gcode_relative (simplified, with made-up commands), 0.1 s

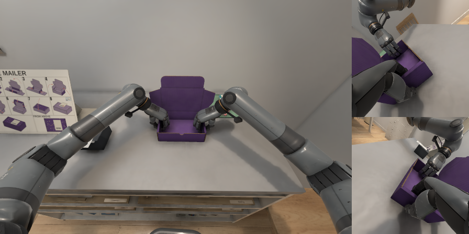R 551 -104 878, 1 -1 -100, -1 100 -1, 5, tips 17 37 123, 24 57 124, 6 59 123, -14 60 120. L 561 108 868, -1 0 -100, 1 100 0, 4, tips 17 -38 122, 25 -59 123, 6 -59 124, -14 -58 122. Base. Camera 130 5 1385, 70 4 -71, 5 -100 0

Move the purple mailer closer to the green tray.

T1 G91 G1 X-0.2 Y-0.1 Z-0.6 A0.0 B0.0 C0.0 S0.2
T1 M100 (thumb) -1.3 -2.5 1.8
T1 M100 (index) 0.9 1.4 1.1
T1 M100 (middle) 0.0 0.5 1.1
T2 G91 G1 X-0.3 Y0.0 Z-0.6 A0.0 B0.0 C0.0 S0.0
T2 M100 (thumb) 0.3 1.2 0.5
T2 M100 (ring) 0.1 -1.2 0.6
